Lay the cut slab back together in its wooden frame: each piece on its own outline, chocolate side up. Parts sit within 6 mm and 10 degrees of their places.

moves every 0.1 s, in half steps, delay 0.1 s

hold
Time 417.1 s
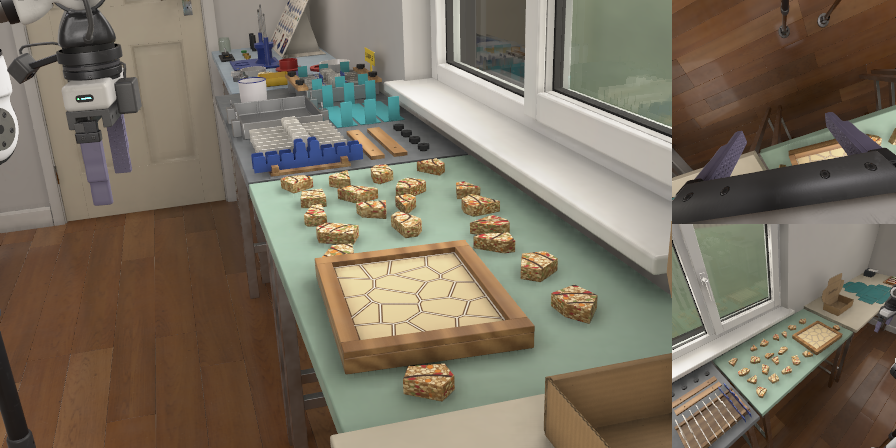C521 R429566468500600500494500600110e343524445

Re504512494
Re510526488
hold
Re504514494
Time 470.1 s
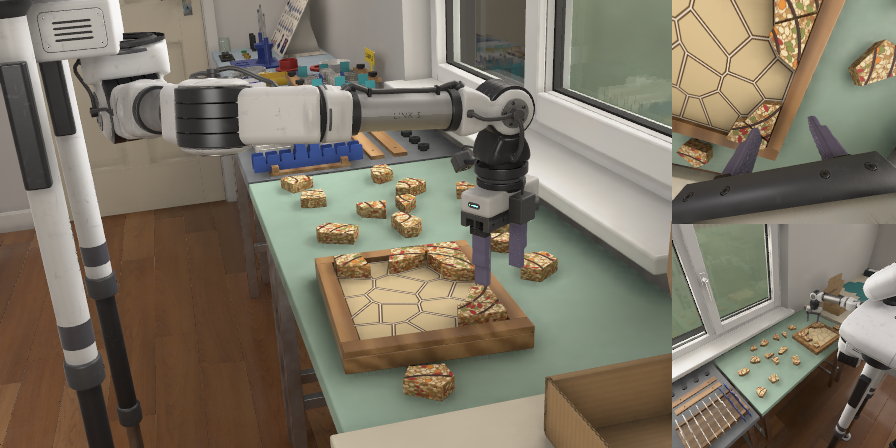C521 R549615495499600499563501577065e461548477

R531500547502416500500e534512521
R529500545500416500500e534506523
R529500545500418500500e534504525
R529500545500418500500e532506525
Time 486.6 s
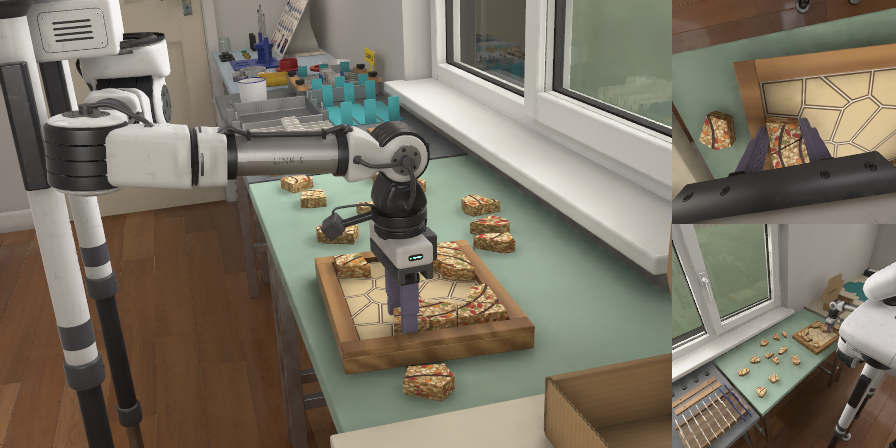C521 R512623477499600501474499596043e424554464

hold
hold
hold
hold
R500480500498500498500
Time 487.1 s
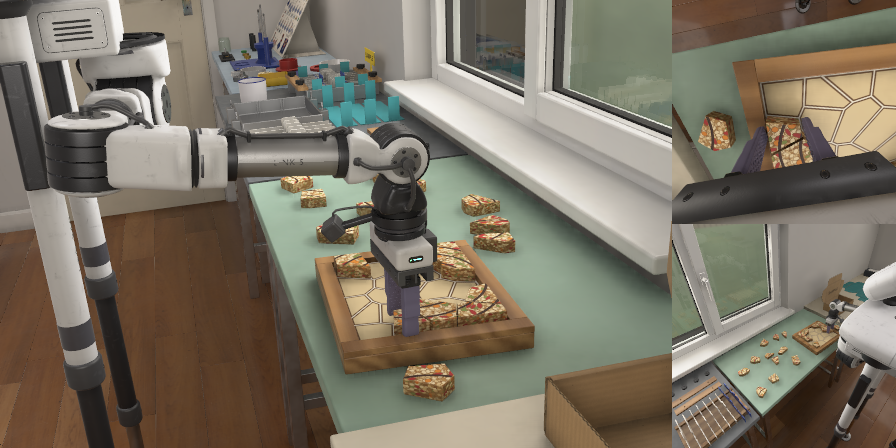C521 R512623477499600501474499596049e424554464

R502464496e498474502
R507464472500506500500
R515474442500514502508
R522492412500522500500
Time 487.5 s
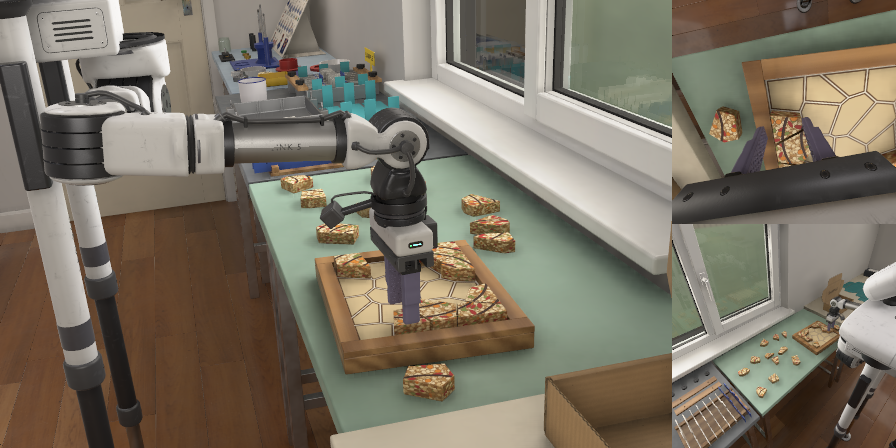C521 R513618475499600500475500597049e424550464

R526508395500526500500e526506504
R522522406498524500500
R519528432498518500500
R509522464
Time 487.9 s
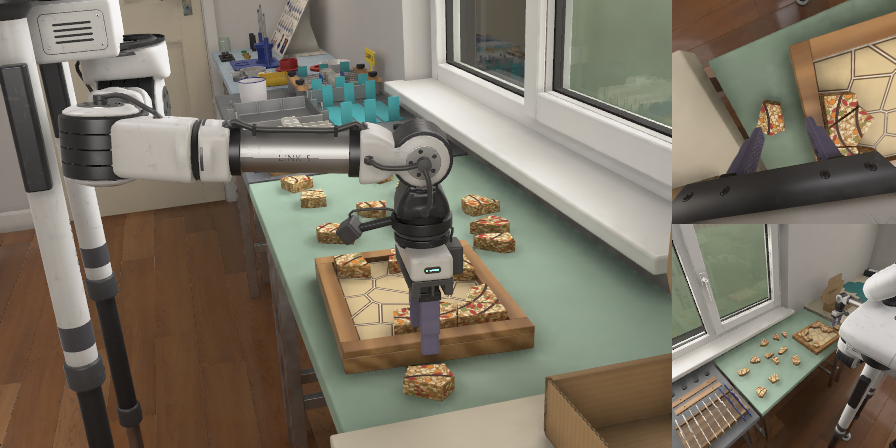C521 R519619453499600500494500600057e431553465

hold
hold
R500500500
R500502500
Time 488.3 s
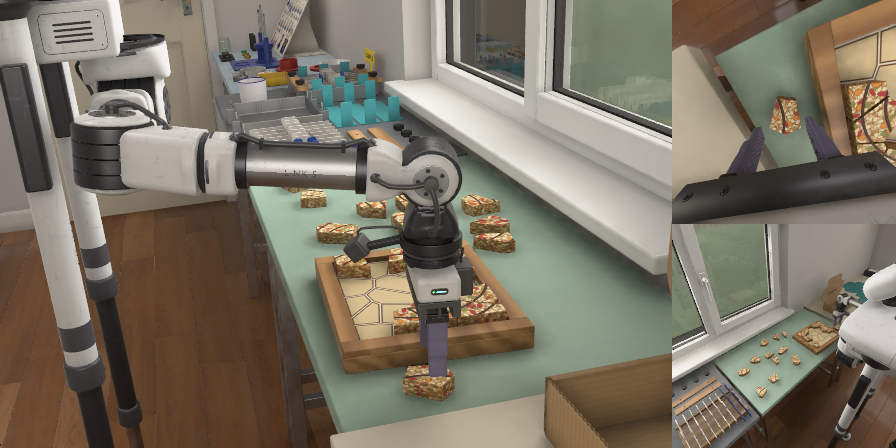C521 R519621450499600500496500600057e431554465

R500512500498500498500
R498524500
R498530500
R500532500
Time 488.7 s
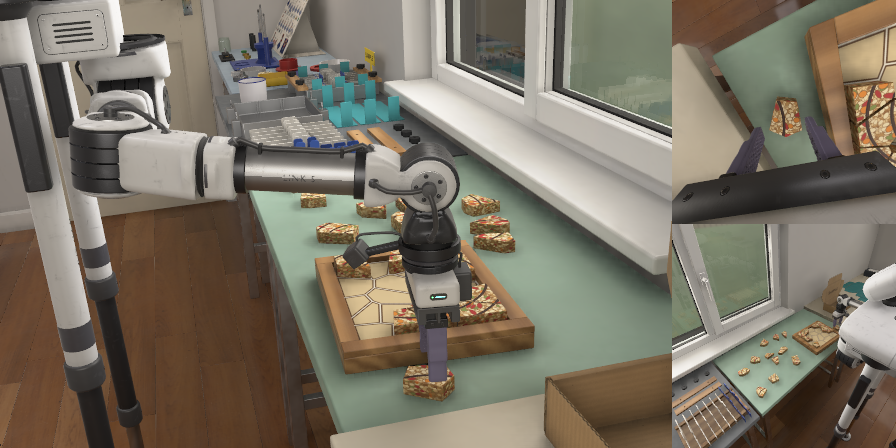C521 R519624450500600499496501600057e430556465

R502526500
R500516500500502500497
hold
R500502500500500500500
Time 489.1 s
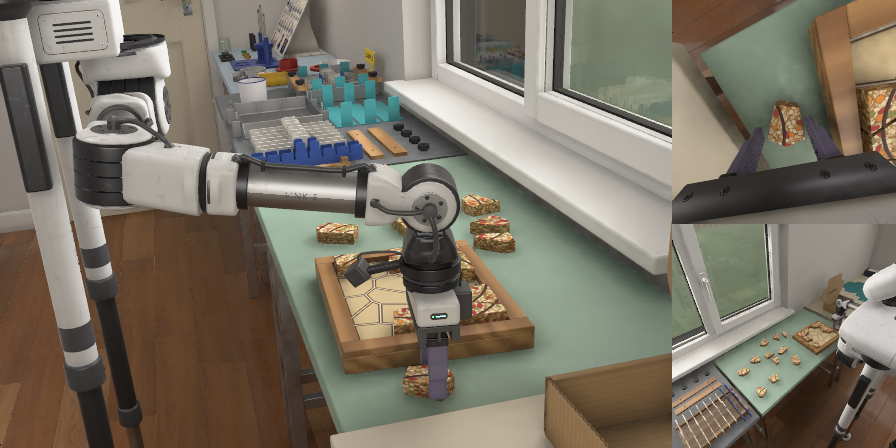C521 R519629450500600499497501600057e431558465

hold
R500500500500500500497
hold
R500500500500500500497
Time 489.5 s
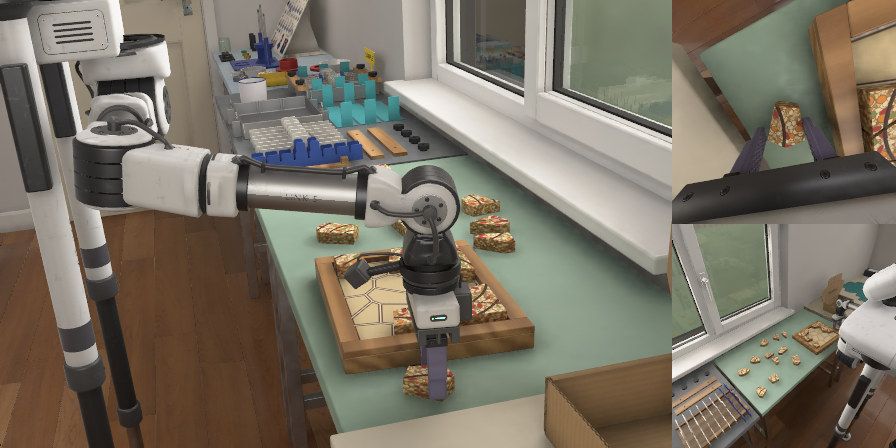C521 R519629450500600499497501600051e431558465

hold
R500500500500500500497
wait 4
R500500500500500500497
R498500498
hold
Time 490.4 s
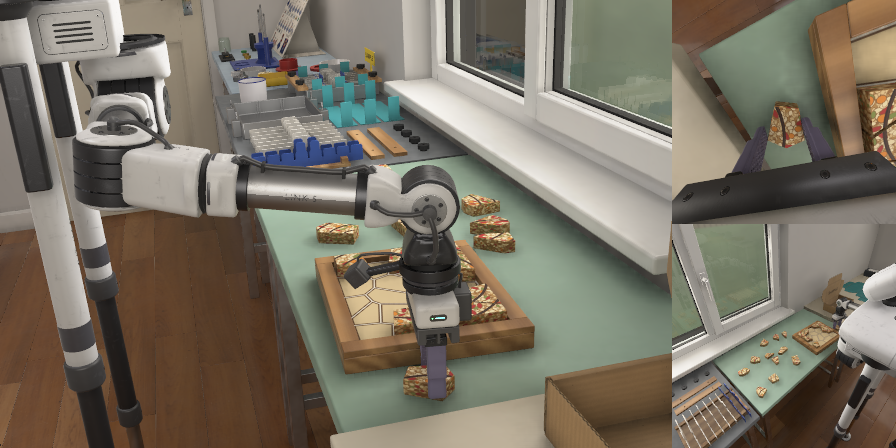C521 R519629450500600499497501600048e431558465

hold
hold
R500472502e502480500
R502446504502502500500e498464502
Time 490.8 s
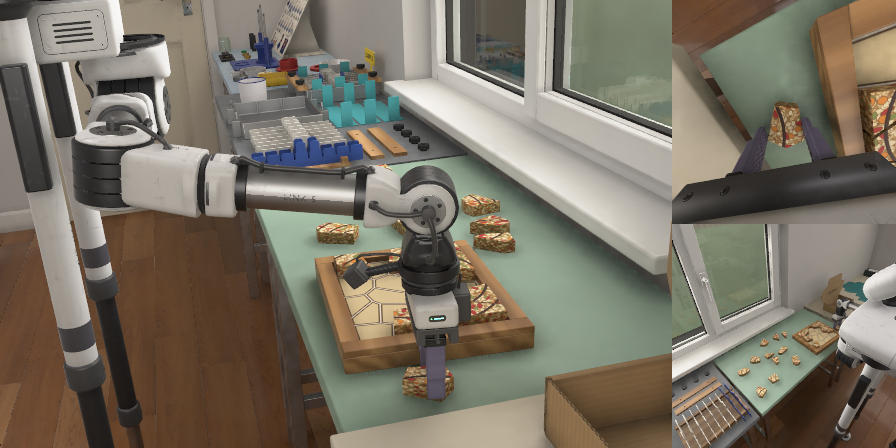C521 R519629450500600499497501600048e430557465

R506434516502512500500
R511442534500526500500
R519456554498542500500
R525476570500556500500
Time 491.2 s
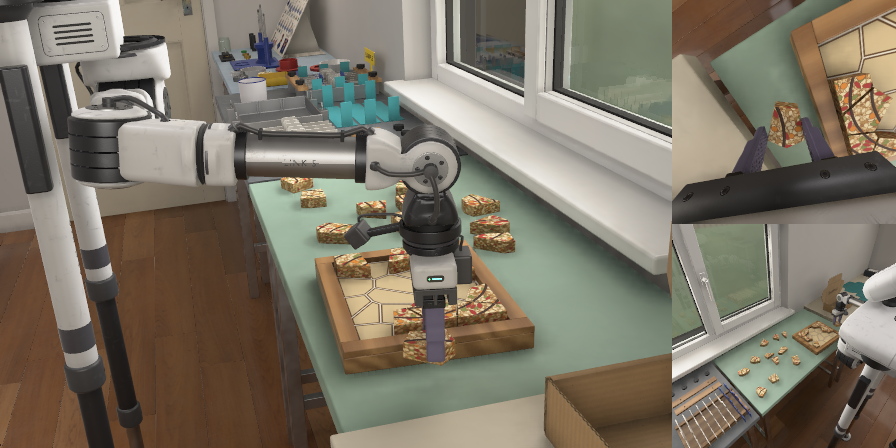C521 R521616455500600499511501599048e431550466

R530490581500564500500e528482507
R530498585500568500500e528486507
R528500585500570500500e534490509
R530502585502570500500e536492511
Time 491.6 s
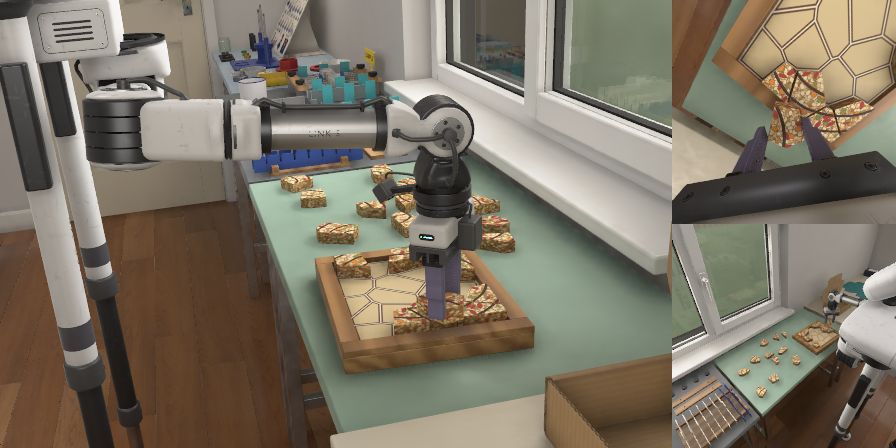C521 R526614471500600498551501586048e436547467

R532500585500570500500e540486515
R530500583500568500500e542486517
R525500578500564500500
R523500568500558500500
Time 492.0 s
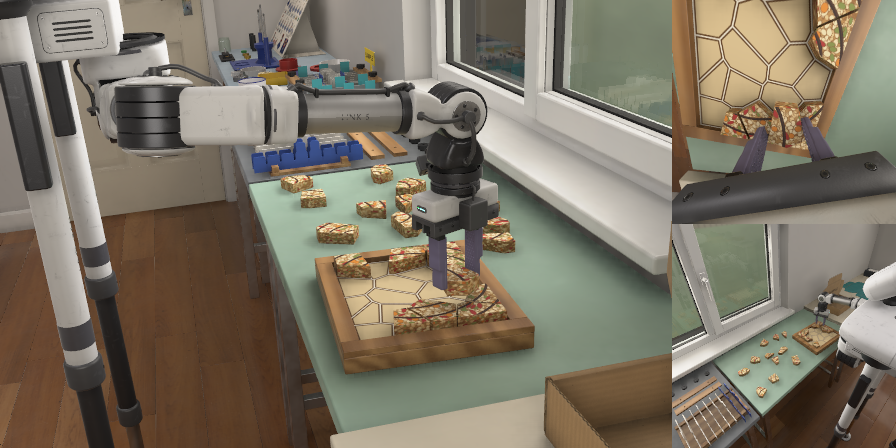C521 R533614489499600498587501550048e445545470

R519506554500544500500
R513512540502530500500
R506508522502516498500
R502502506500506498500
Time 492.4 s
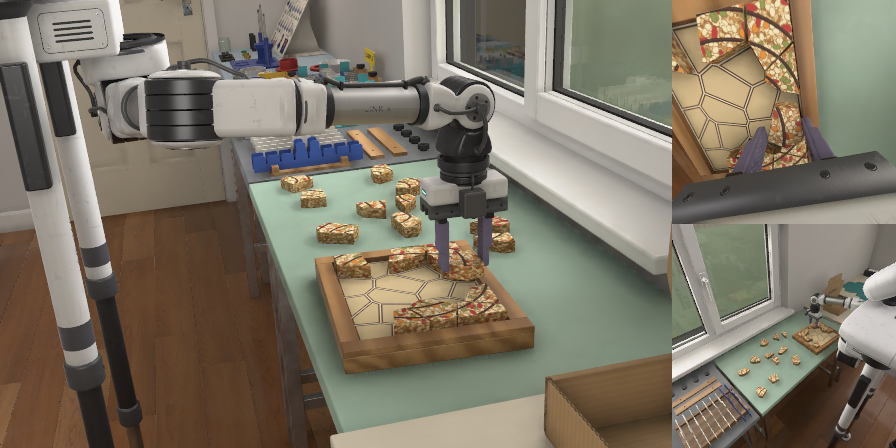C521 R537616502499600499599501516048e453545473

hold
hold
R500506498500500502500
R500512498500500504500
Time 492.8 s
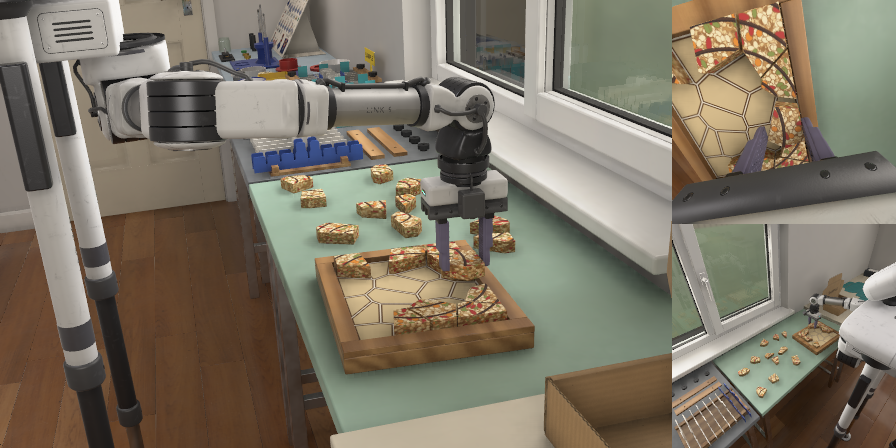C521 R537616502499600499599501515048e453545473

R500520500e506504502
R500526500e502506500
R500526500
R500524500
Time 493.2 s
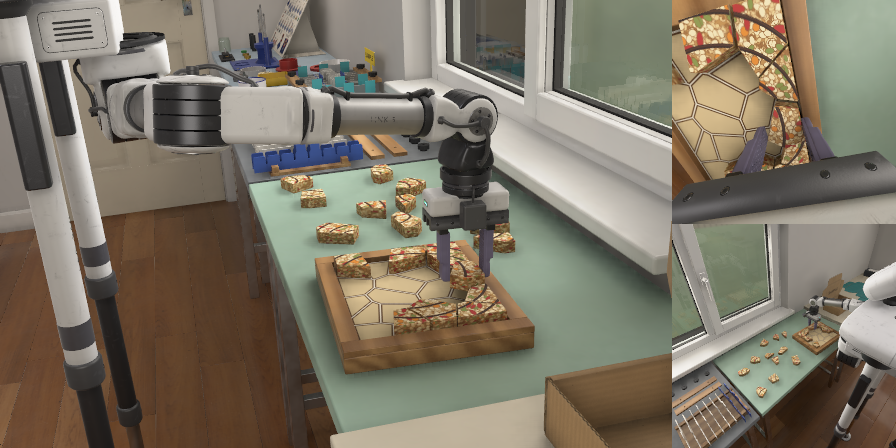C521 R537620502498600499599502515048e454546473

R500516500
R500508500500502500506
hold
hold
